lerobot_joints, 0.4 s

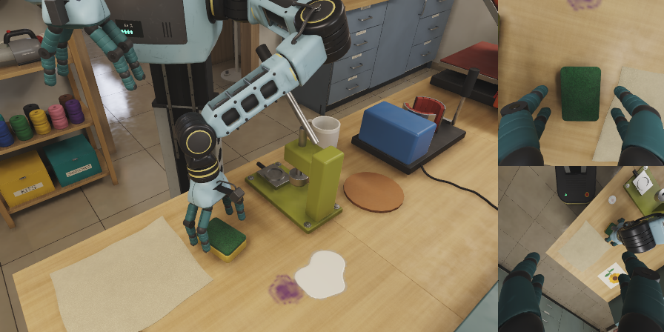R joints 120 -1 -97 61 120 -98 -28, 473 52 388, 0 0 -100, 0 100 0, 112, tips 19 -66 131, 19 66 131, -19 66 131, -19 -66 131. L joints 92 45 -118 103 -105 68 31, 468 230 54, 8 15 -99, 85 -52 -1, 93, tips 19 55 132, 19 -55 132, -19 -55 132, -19 55 132. Torso joints 790. Camera 971 366 620, -78 -11 -62, -13 99 -1
{"right_j1.pos": 120.1, "right_j2.pos": -1.2, "right_j3.pos": -97.0, "right_j4.pos": 60.8, "right_j5.pos": 119.8, "right_j6.pos": -98.2, "right_j7.pos": -27.7, "right_grip.pos": 100, "right_thumb_x.pos": 18.6, "right_thumb_y.pos": -65.8, "right_thumb_z.pos": 131.2, "right_index_x.pos": 18.6, "right_index_y.pos": 65.7, "right_index_z.pos": 131.2, "right_middle_x.pos": -18.6, "right_middle_y.pos": 65.7, "right_middle_z.pos": 131.2, "right_ring_x.pos": -18.6, "right_ring_y.pos": -65.7, "right_ring_z.pos": 131.2, "left_j1.pos": 91.6, "left_j2.pos": 45.2, "left_j3.pos": -118.2, "left_j4.pos": 102.8, "left_j5.pos": -104.7, "left_j6.pos": 68.4, "left_j7.pos": 30.8, "left_grip.pos": 83, "left_thumb_x.pos": 18.6, "left_thumb_y.pos": 54.5, "left_thumb_z.pos": 132.1, "left_index_x.pos": 18.6, "left_index_y.pos": -54.8, "left_index_z.pos": 132.4, "left_middle_x.pos": -18.6, "left_middle_y.pos": -54.8, "left_middle_z.pos": 132.4, "left_ring_x.pos": -18.6, "left_ring_y.pos": 54.9, "left_ring_z.pos": 132.4, "t1.pos": 790.1}

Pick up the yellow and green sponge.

{"right_j1.pos": 120.1, "right_j2.pos": -1.2, "right_j3.pos": -97.0, "right_j4.pos": 60.8, "right_j5.pos": 119.8, "right_j6.pos": -98.2, "right_j7.pos": -27.7, "right_grip.pos": 100, "right_thumb_x.pos": 18.6, "right_thumb_y.pos": -65.8, "right_thumb_z.pos": 131.2, "right_index_x.pos": 18.6, "right_index_y.pos": 65.7, "right_index_z.pos": 131.2, "right_middle_x.pos": -18.6, "right_middle_y.pos": 65.7, "right_middle_z.pos": 131.2, "right_ring_x.pos": -18.6, "right_ring_y.pos": -65.7, "right_ring_z.pos": 131.2, "left_j1.pos": 88.1, "left_j2.pos": 43.7, "left_j3.pos": -119.0, "left_j4.pos": 99.8, "left_j5.pos": -107.1, "left_j6.pos": 65.2, "left_j7.pos": 31.1, "left_grip.pos": 72, "left_thumb_x.pos": 18.6, "left_thumb_y.pos": 48.9, "left_thumb_z.pos": 131.4, "left_index_x.pos": 18.6, "left_index_y.pos": -48.2, "left_index_z.pos": 131.4, "left_middle_x.pos": -18.6, "left_middle_y.pos": -48.2, "left_middle_z.pos": 131.4, "left_ring_x.pos": -18.6, "left_ring_y.pos": 48.3, "left_ring_z.pos": 131.3, "t1.pos": 790.1}
